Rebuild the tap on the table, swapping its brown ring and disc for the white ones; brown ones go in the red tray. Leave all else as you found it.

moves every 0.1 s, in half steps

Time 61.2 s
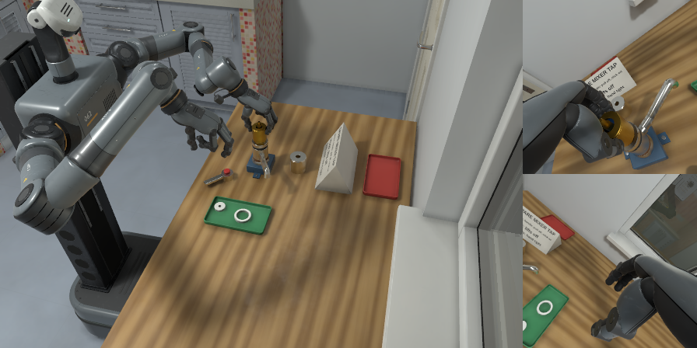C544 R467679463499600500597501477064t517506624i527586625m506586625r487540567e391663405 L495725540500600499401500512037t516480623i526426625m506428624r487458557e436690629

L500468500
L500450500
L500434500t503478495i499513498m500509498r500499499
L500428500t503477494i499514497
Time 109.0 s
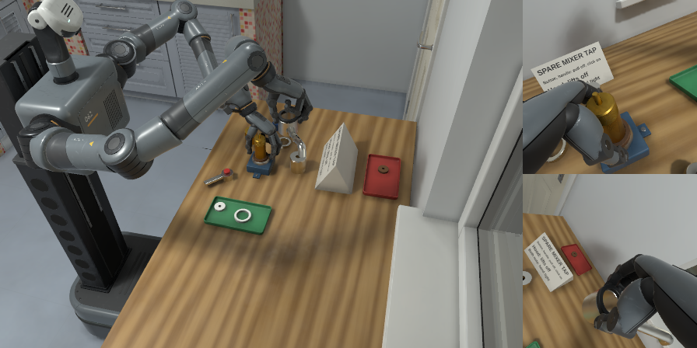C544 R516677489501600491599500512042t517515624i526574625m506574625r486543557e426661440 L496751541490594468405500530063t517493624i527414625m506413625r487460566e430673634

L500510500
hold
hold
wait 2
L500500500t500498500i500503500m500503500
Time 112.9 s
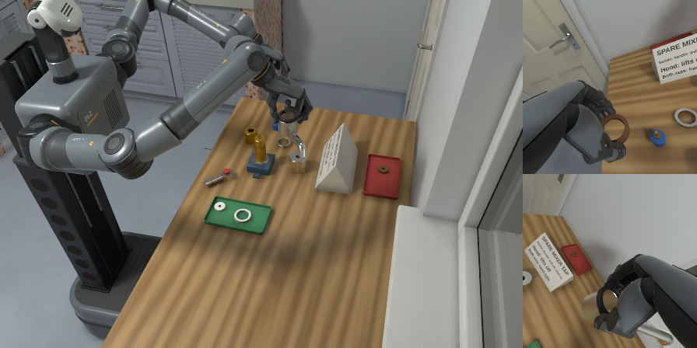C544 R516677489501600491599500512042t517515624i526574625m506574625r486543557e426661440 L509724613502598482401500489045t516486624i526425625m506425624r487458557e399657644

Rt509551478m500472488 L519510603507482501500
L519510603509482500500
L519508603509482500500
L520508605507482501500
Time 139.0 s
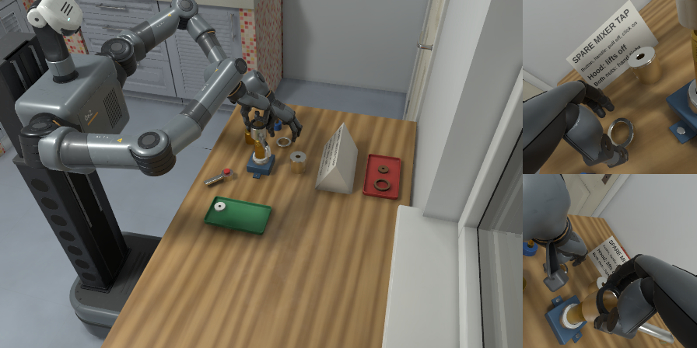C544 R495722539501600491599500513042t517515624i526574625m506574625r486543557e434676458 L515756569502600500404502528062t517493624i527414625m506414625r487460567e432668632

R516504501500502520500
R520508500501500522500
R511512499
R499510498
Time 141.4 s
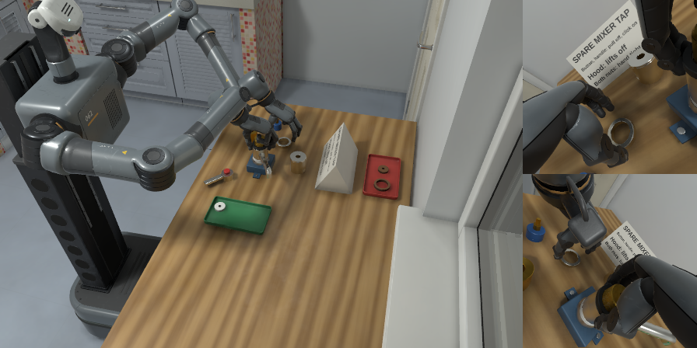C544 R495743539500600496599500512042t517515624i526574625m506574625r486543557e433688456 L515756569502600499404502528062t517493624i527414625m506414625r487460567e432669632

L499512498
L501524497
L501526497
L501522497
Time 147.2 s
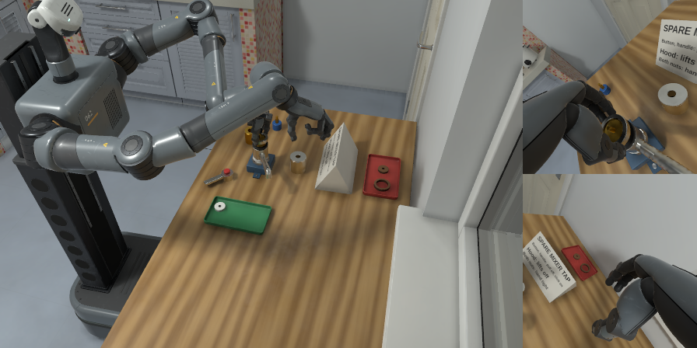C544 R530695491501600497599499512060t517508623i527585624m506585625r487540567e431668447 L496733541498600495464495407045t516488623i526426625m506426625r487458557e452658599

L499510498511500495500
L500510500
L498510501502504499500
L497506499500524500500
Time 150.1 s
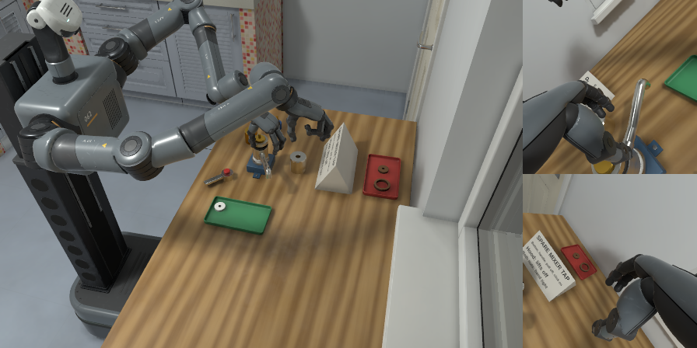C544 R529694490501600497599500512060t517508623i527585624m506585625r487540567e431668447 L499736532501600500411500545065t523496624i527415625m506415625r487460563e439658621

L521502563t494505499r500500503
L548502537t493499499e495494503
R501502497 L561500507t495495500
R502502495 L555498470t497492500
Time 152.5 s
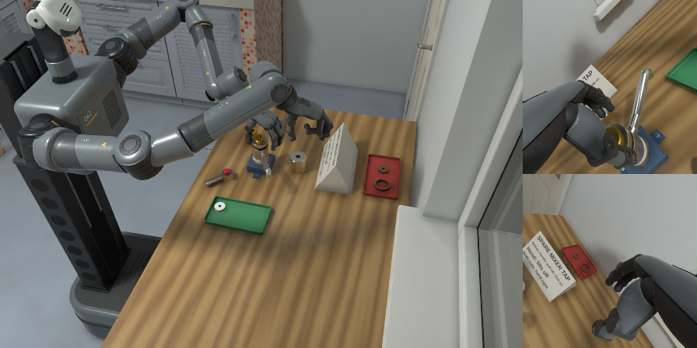C544 R529694491501600497599499512060t517508623i527585624m506585625r487540567e431668447 L499736537500600500411500545068t527499623i527415625m506415625r487460566e436658625

L565502516t491496500e514494483
R505504496 L559500475t494491500
R503504492 L537498443t499490501
R498502490 L500498429t504491501
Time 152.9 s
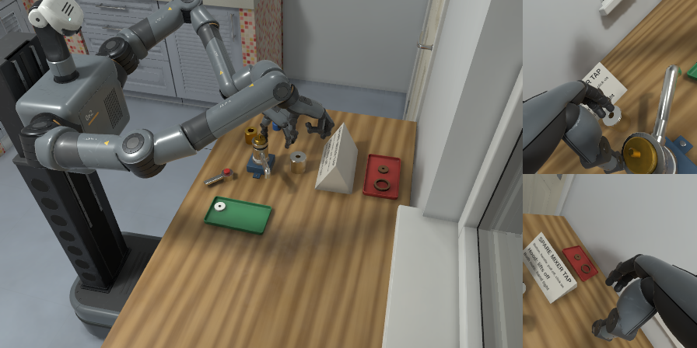C544 R530695492501600496599500513060t517508623i527585624m506585625r487540567e431668448 L511737538500600501411500545068t508499622i527415625m506415625r487460566e440658620

R496498491 L468496436t509492501
L438498462t512499501
L429502495t511509501
R496496506 L435504506t506513501e483498521
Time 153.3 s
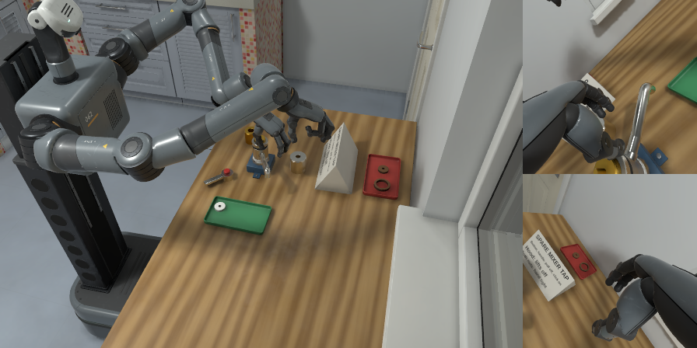C544 R529695489501600497599500512060t517508623i527585624m506585625r487540567e430668447 L502736528500600500411500546053t520484623i527415625m506415625r487460566e442658618

R499498512 L451502508t502513500e487496515
R502500508 L476500540t497504500e470494531
L499498573t496499500
L505496557t496497500
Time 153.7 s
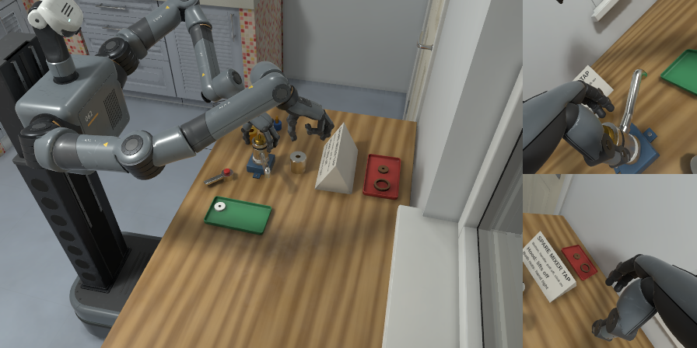C544 R530695491501600497599500512060t517508623i527585624m506585625r487540567e431668447 L495736537500600500411500545063t519494624i527415625m506415625r487460566e435657626

R497498499
R499500498
hold
hold
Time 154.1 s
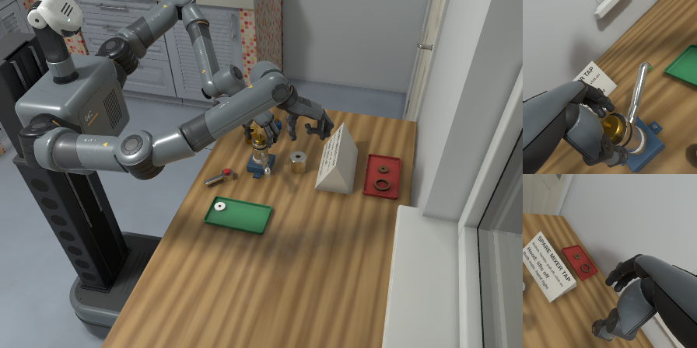C544 R529695491501600497599500512060t517508623i527585624m506585625r487540567e431668447 L496736540500600500411500545061t517492624i527415625m506415625r487460566e433657627

hold
L498500501500506500500t500495500i500505500m500506500
L500500500500512500500t500489500i499511500m500511500
L500500500500514500500t500488500i499511500m500512500
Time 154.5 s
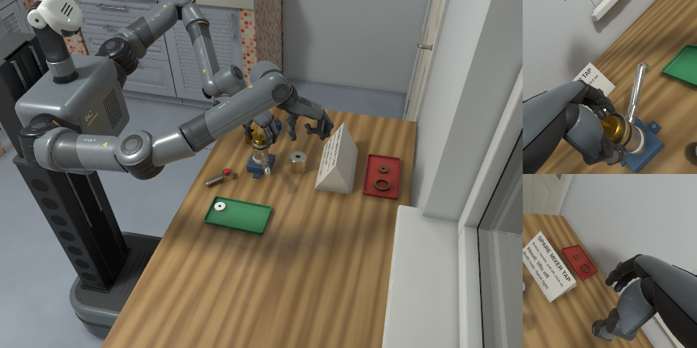C544 R529694491501600497599500512060t517508623i527585624m506585625r487540567e431668447 L495736540500600500412500547055t517489624i527418625m506418625r487460566e433657627

L500500500500514500500t500494500i499512500m500512500
L500500500500514500500t500491499i500504499m500504498
L500500500500516500500t501470493i499513497m500512495r500500498
L497500499500530500500t504451483i498522494m500521491r500500497
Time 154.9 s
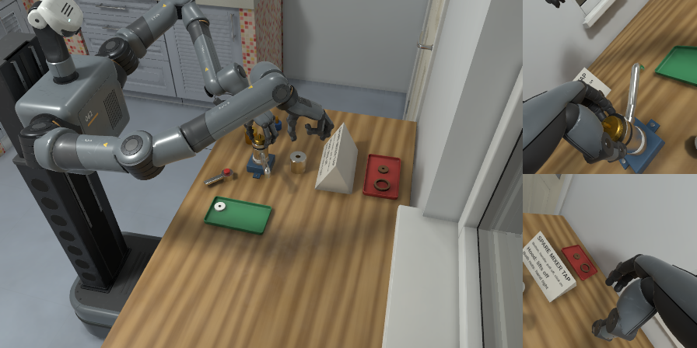C544 R529695491501600497599500512060t517508623i527585624m506585625r487540567e431668447 L496736540500600500417500556046t518487624i526424625m506424625r487460566e432657628

L497500499500544500500t504448479i498525493m500524491r500500497
L500500500500554500500t504447477i498529491m500527489r500500497
L500500500500558500500r500500497
L500500500502560499500r500500497
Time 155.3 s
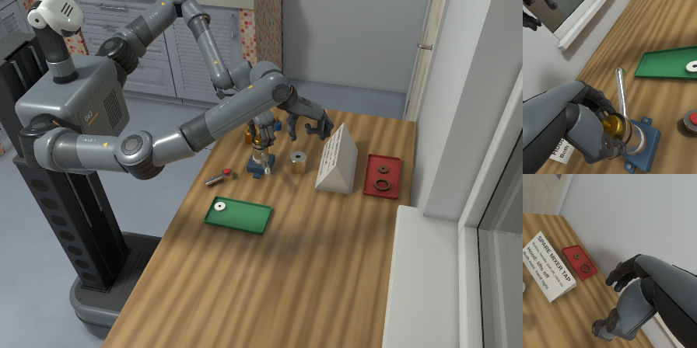C544 R529694491501600497599500512060t517508623i527585624m506585625r487540567e431668447 L496736540500600500440500580043t518484624i526424625m506424625r487459562e432654627

L499500498502554499500r500500497e515512491
L501500502500488500500
Lt498448477i498528492r500499498
hold
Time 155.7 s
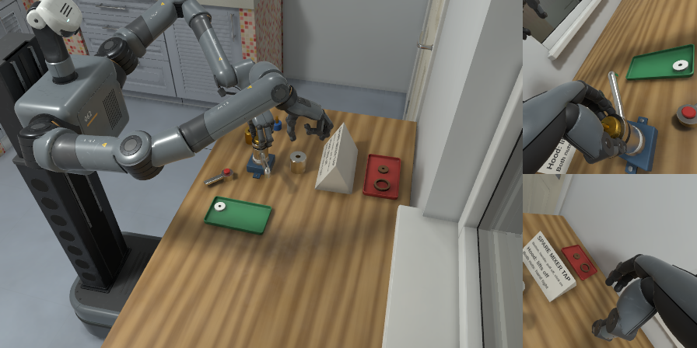C544 R529694491501600497599499512060t517508623i527585624m506585625r487540567e431668447 L495736540499600500449499586043t518484624i526425624m506423625r487459558e433655626

hold
Li498526492r500499499
R503502503 L510500507500502500500t503450479i498525493m500527490
L510500507500514500500t503452480i498524493m500526490r500499499
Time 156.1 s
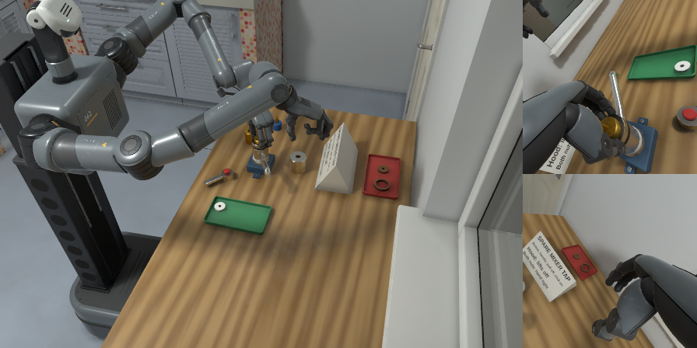C544 R529694491501600497599499512060t517508623i527585624m506585625r487540567e431668447 L495736540499600500449500586043t517484624i526425624m506423625r487458557e433655627

L510500507501526497500t502453482m500526491
R503502501 L509500505501532497500i498524494m500525491
L506500504500532500500e511504490
L500502500500492500500t497453482e498498501
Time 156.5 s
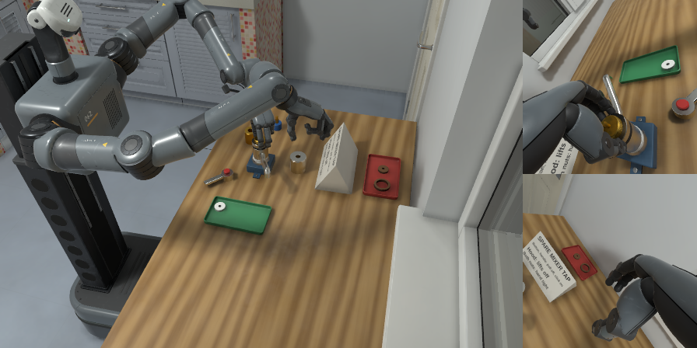C544 R529694491501600497599499512060t517508623i527585624m506585625r487540567e431668447 L496736540499600500467500594043t519484624i526423625m506425625r486457557e434655625

hold
hold
L501502502500500500500
L500500500
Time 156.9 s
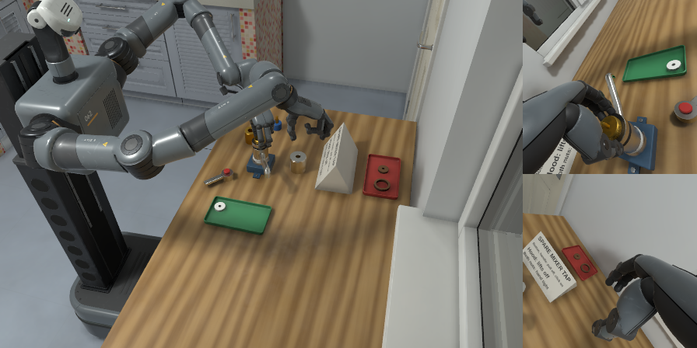C544 R529694491501600497599500513060t517508623i527585624m506585625r487540567e431668447 L495736540500600499458500591043t514484623i526424625m506424625r486457557e433655626

Lt502470493i499515497m500515496
Lt500495500i500503500m500503500
L500498500t500501500i500499500m500499500
Lt500501500i500498500m500499500
L501498502i500498500m500498500
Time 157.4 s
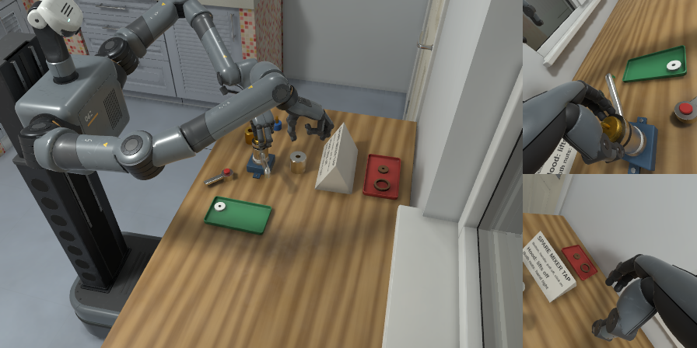C544 R529695491501600497599500512060t517508623i527585624m506585625r487540567e431668447 L495736540500600500458500591048t514487624i526422625m506422625r486457557e433655626

Lt500501500i500498500m500498500
L500490500t501506499i501493500m500493500r500501503
L500474500t502507499i501491499m500491499r500502506
L497458499t502504500i501495500m500495500r500502507
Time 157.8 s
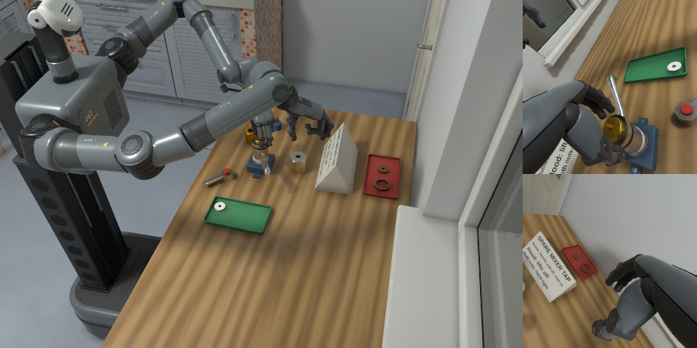C544 R529695491501600497599500512060t517508623i527585624m506585625r487540567e431668447 L496735540500600500458500591056t514490623i527417625m506417625r487458558e433655627

L497442499t502499501i500500499m500500499r500501505
L493442490500502500500t501498500i500503500m500503500r500500504
L482466475500504500500t501498500
L468496455500506500500
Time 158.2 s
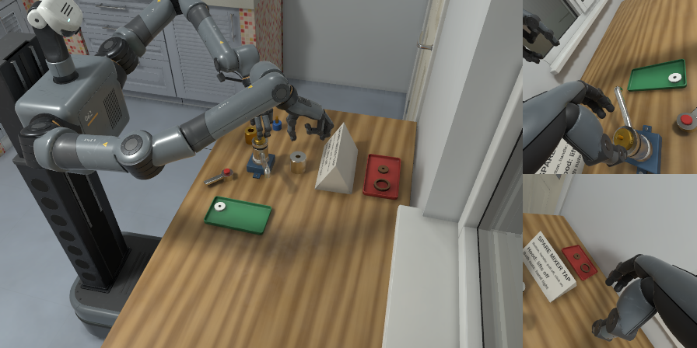C544 R529694491501600497599500512060t517508623i527585624m506585625r487540567e431668447 L494723538500600500459500591058t516491623i527416625m506416625r487459566e431652627

L457526436500506500500t500499500e523492474
L450548426500504500500
L447558423500506500500
L444564422497506499500
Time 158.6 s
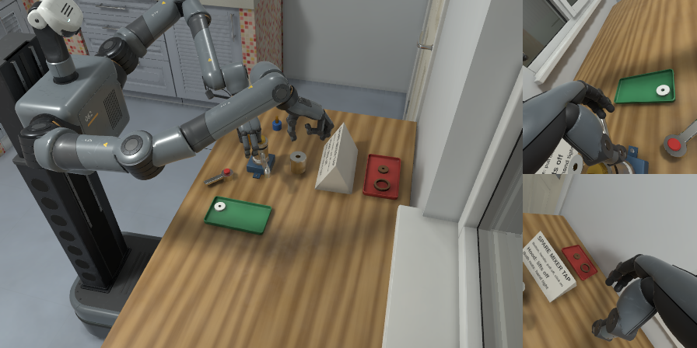C544 R529695491501600497599500512060t517508623i527585624m506585625r487540567e431668447 L484732523500600500463500593057t517490623i527416625m506417625r487459566e438652620

L446564421497506499500
L444564422497506499500
L446562421497506499500
R500500500 L448558427497506499500
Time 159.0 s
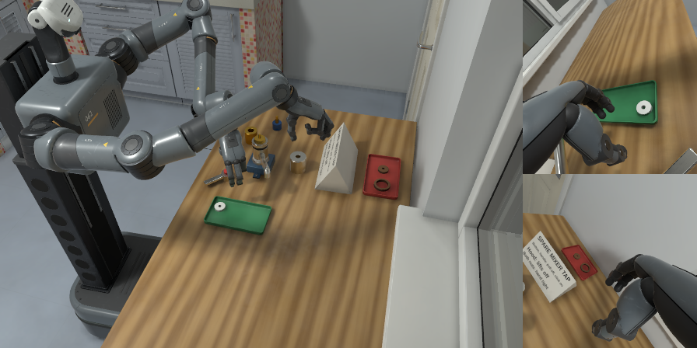C544 R529695491501600497599500512060t517508623i527585624m506585625r487540567e431668447 L472746505500600499467501595057t517490623i527416625m506417625r487459566e448661610

L454552435497506499500
L465542448497506499500
L477528464499506498500
L485516478
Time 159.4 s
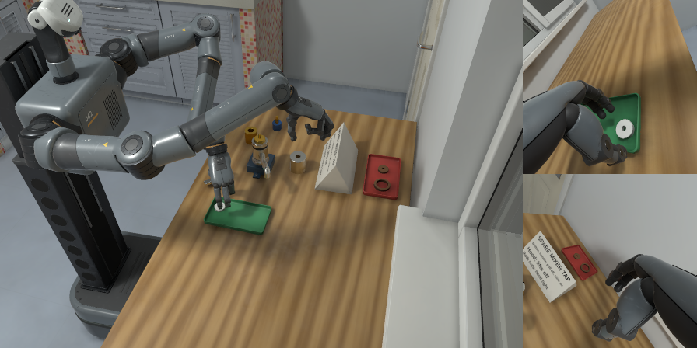C544 R530695491501600497599500512060t517508623i527585624m506585625r487540567e431668447 L464754494500600498472502596057t517490623i527416625m506417625r487459566e454672601

L494508492
hold
hold
hold
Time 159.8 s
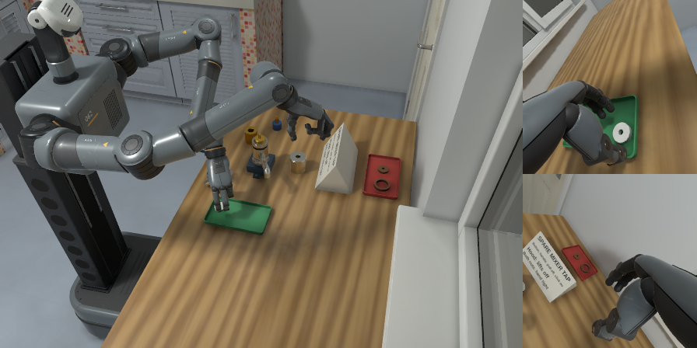C544 R530695491501600497599500512060t517508623i527585624m506585625r487540567e431668447 L463756493501600498472502596057t517490623i527416625m506417625r487459566e455674600

hold
hold
L498500501
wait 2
L499512498500494500500t500498500i500502500m500502500
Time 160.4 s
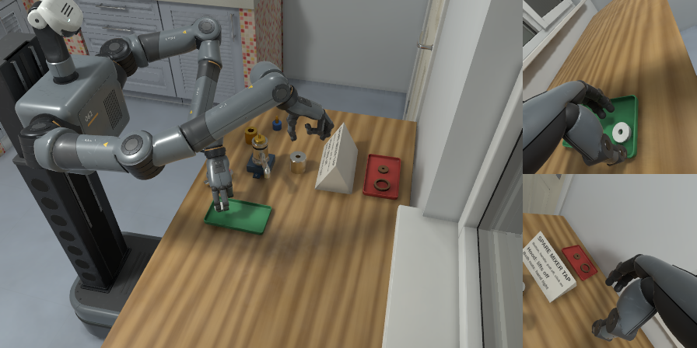C544 R530695491501600497599500512060t517508623i527585624m506585625r487540567e431668447 L463756493501600498472502596057t517490623i527416625m506417625r487459566e455674601

L497522499500488500500t500495500i500505500m500505500e502526499
L497526499500490500500t500495500m500505500e503522497
L497522499t500495500i500505500m500505500e503518497
L500518500500498500500i500502500m500502500
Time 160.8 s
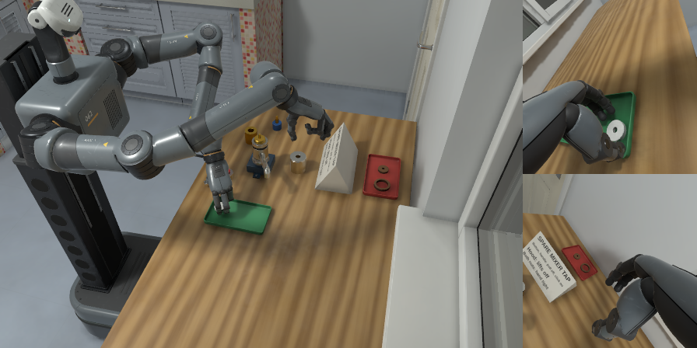C544 R530695491501600497599500512060t517508623i527585624m506585625r487540567e431668447 L463760492501600498467502594045t516484623i526422625m506422625r487459566e455678600

L500512500t502485498i499509499m500508498r500500498
L498506501t503473494i499514498m500514496r500500497
Li499513498r500500497
Lt500510502i500495501m500494502r500500502
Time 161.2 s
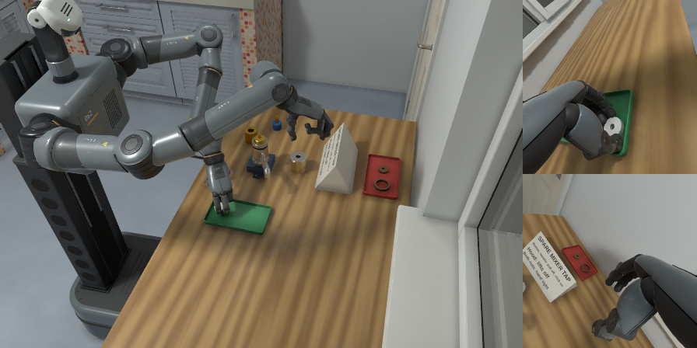C544 R529694492501600497599500512060t517508623i527585624m506585625r487540567e431668447 L463762493501600498466502594027t517473622i526429624m506430623r487459564e455680600

Lt500513502i501494501m500492502
Lt500514501i501493500m500492502
Lt499504501i500501500m500501500
Lt499497501i500505500m500505500
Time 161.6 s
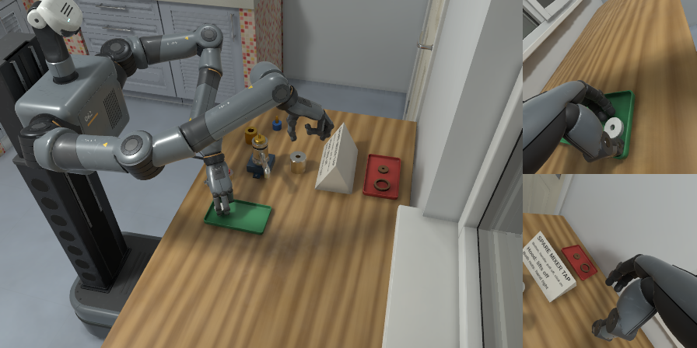C544 R529695491501600497599500512060t517508623i527585624m506585625r487540567e431668447 L463762492501600498466502594040t517480623i526423625m506423625r487459566e455680600

L499506503m500506500
L501508502t500495500i499505500m500505500
Lt500494500i499506500m500505500
Li499506500m500506500
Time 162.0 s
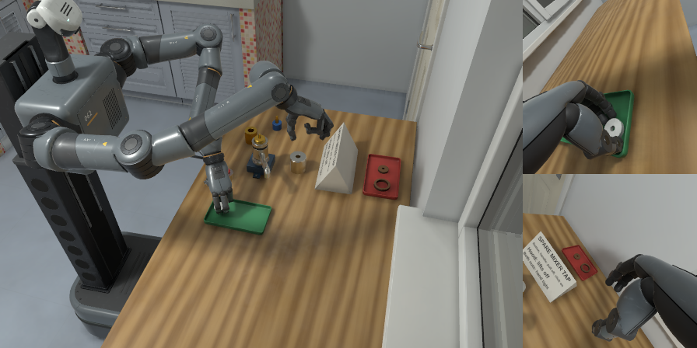C544 R529694492501600497599499512060t517508623i527585624m506585625r487540567e431668447 L462762493501600499466502594031t517477624i526429625m506429625r487459566e455679600

Lt500499500i500501500m500506500
Lt500495498i500502499m500501499
Lt501490497i500504498m500502498r500500497
Li500504499
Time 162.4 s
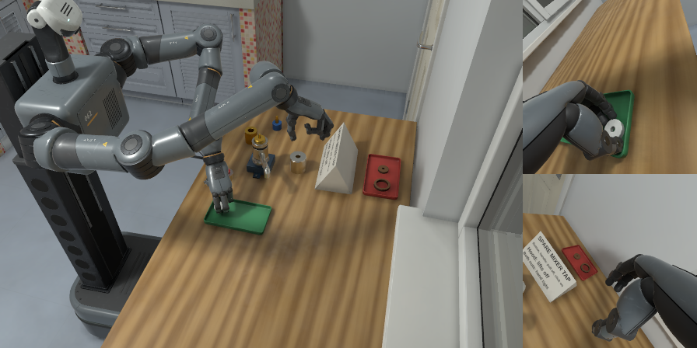C544 R529694491501600497599499512060t517508623i527585624m506585625r487540567e431668447 L463762492501600499466501594029t517477624i525432624m506432625r487459566e455679600

Lr500500497
Lr500500497
hold
L502504499t500491499r500500497
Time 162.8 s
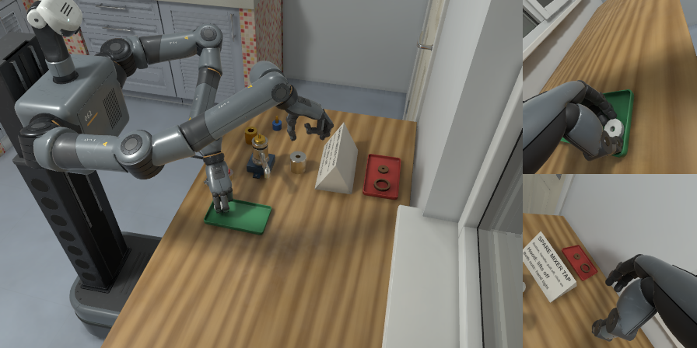C544 R529694492501600497599499512060t517508623i527585624m506585625r487540567e431668447 L463762493501600499466501594028t517477623i525432625m506432624r487459561e455679600

L502502499
L502498499r500499497
L502492499
L502486499
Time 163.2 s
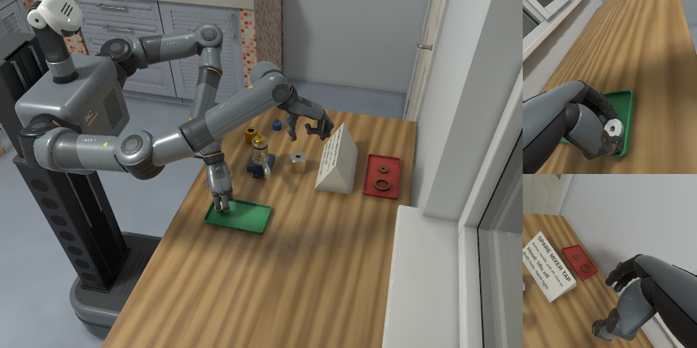C544 R530695491501600497599500512060t517508623i527585624m506585625r487540567e431668447 L463761492501600499466502594028t516476624i525432625m506431624r487458558e455679600

L500480500
L501468502
L503456505
L515444522
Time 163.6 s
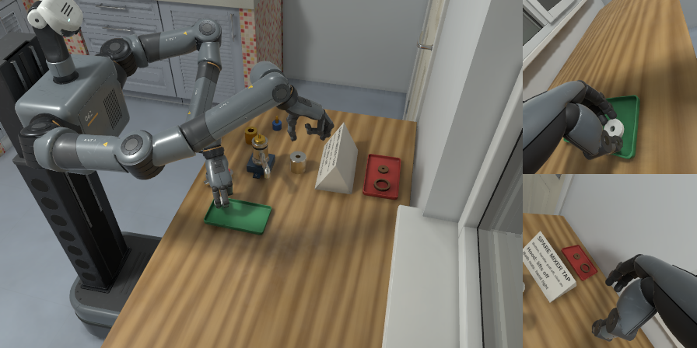C544 R530695491501600497599500512060t517508623i527585624m506585625r487540567e431668447 L463755493501600498466502594028t516476624i525432625m506431624r487458558e454674601

L531436543501498502500
L542438562
L550444574500498500500e457432551
L554450579502498499500e454438548
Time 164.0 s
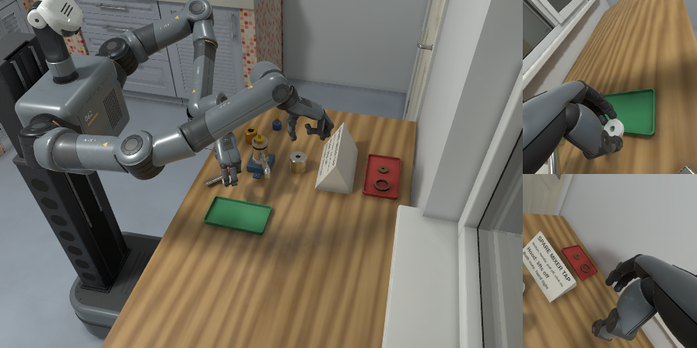C544 R529695491501600497599500512060t517508623i527585624m506585625r487540567e431668447 L470743503500600498465502594028t516476624i525432625m506431624r487458558e447660612

L556452578503498501500
L557454579503496501500
L557452579
L554454579
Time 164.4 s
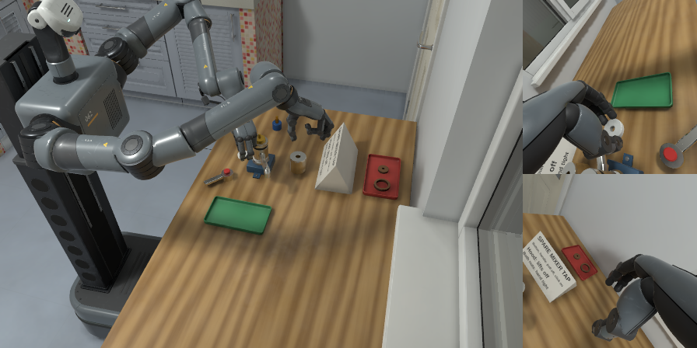C544 R530695491501600497599500512060t517508623i527585624m506585625r487540567e431668447 L484731523501600499462501593028t516476624i525432625m506431624r487458558e437653621

L552456575501498502500
L546464565
L537476551503498501500
L525492535
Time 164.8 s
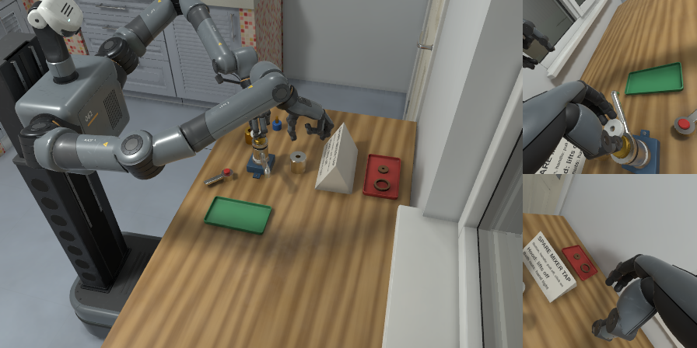C544 R529695491501600497599500512060t517508623i527585624m506585625r487540567e431668447 L493724537500600499461501592028t516476624i525432625m506431624r487458558e431653627

L516504519502498499500t502492498r500499499
L506508508
hold
hold
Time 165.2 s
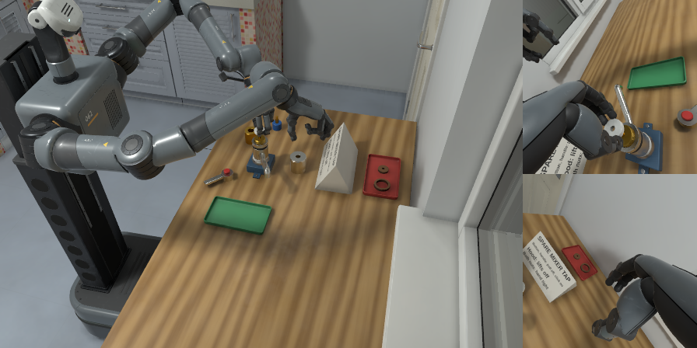C544 R530695491501600497599500512060t517508623i527585624m506585625r487540567e431668447 L495724540500600500460500592028t517476623i525431625m506431624r486457557e431653628

L500500500
hold
L498504501
L498508501
L499512503498500501500e501496497
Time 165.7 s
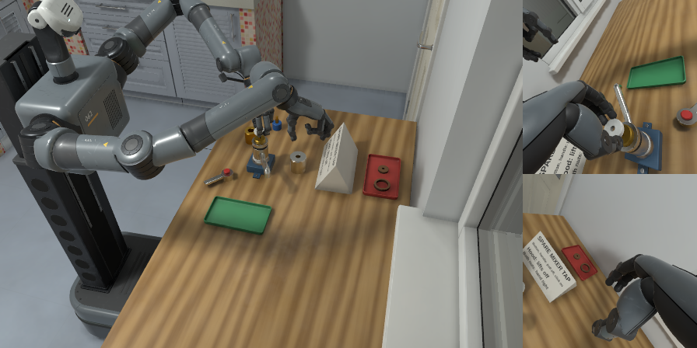C544 R530695491501600497599500512060t517508623i527585624m506585625r487540567e431668447 L495725540500600500460500592028t517476623i525431625m506431624r486457557e431653628

L500512500
L500510500
L500510500
hold
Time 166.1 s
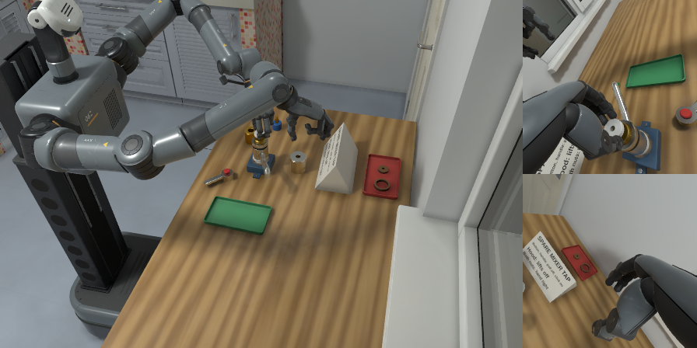C544 R530695491501600497599500512060t517508623i527585624m506585625r487540567e431668447 L495728540500600499461501592028t517476623i525431625m506431624r486457557e431653627

hold
hold
L500506500
L500512500
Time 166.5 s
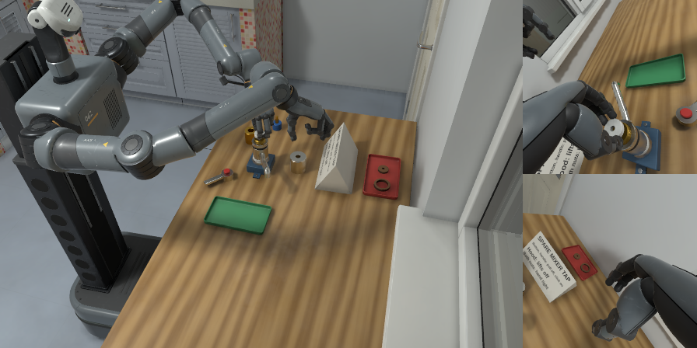C544 R529695491501600497599500512060t517508623i527585624m506585625r487540567e431668447 L495728540500600499460501592028t517476623i525431625m506431624r486457557e431653627

L500514500
L500512500
hold
L500502500
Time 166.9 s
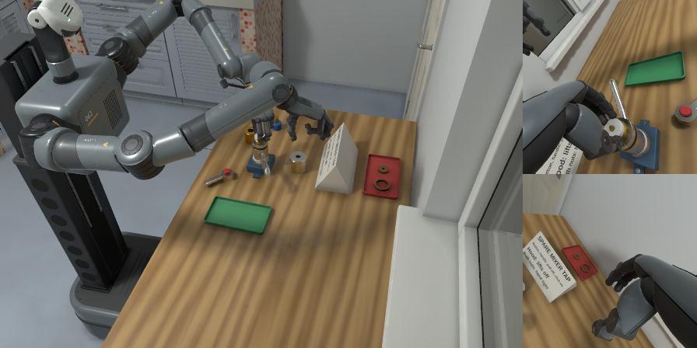C544 R530695491501600497599500512060t517508623i527585624m506585625r487540567e431668447 L495731540500600499460501592028t517476623i525431625m506431624r486457557e432654627

hold
Lt500492499i500505499
Lt500494499i500504499
Lt500498500i500501500m500501500
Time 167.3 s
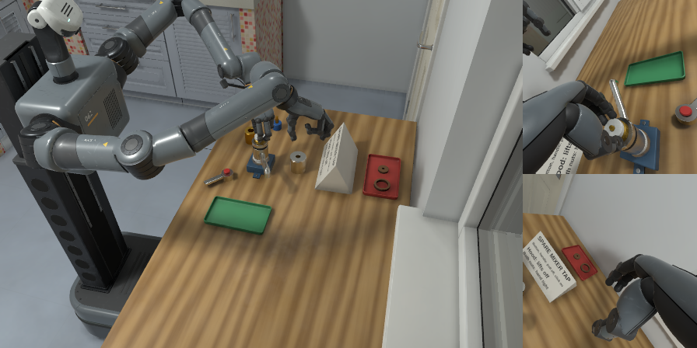C544 R529695491501600497599500512060t517508623i527585624m506585625r487540567e431668447 L495731540500600499460501592028t517476624i525431625m506431624r486457557e432654627

L500498500t501500500i500499500m500499500
L500496500t500501500i500498500m500498500
L498492501t500502500i500498500m500498500
L498480501t500502500i500498500m500497500
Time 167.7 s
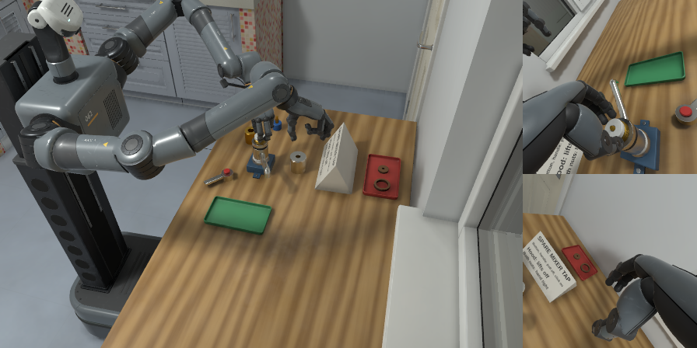C544 R530695491501600497599500512060t517508623i527585624m506585625r487540567e431668447 L495730540500600499460501592031t517478624i526429625m506429624r486457557e432654627

L501466502t500505500i501494500m500494500r500501502
L504460514500496500500t500510500i501489500m500490500r500501505
L508464532500494500500t500512500i501488500m500488500r500501505
L516486559500494500500r500501506
